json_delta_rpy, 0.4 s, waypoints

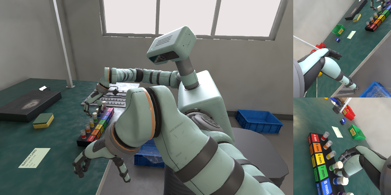R 597 46 78, 0 0 -100, 79 62 0, 27, tips 13 20 104, 20 59 105, 5 59 106. L 355 434 194, 0 0 -100, -100 0 0, 81, tips 13 10 103, 18 -89 104, 3 -90 105. Base. Camera 224 648 494, 17 -88 -44, -98 -19 1

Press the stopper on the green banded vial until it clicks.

{"right": {"position": {"x": 0.3, "y": 0.3, "z": -0.4}, "grip": 0.19, "thumb": {"thumb_x": 0.0, "thumb_y": 6.0, "thumb_z": 0.0}, "index": {"index_x": 0.0, "index_y": -5.6, "index_z": 0.0}, "middle": {"middle_x": 0.0, "middle_y": -7.5, "middle_z": -0.8}}, "left": {"position": {"x": 0.3, "y": 0.3, "z": -0.5}}, "base": {"forward": 0.1, "left": -0.1, "turn_left": 0.0}}
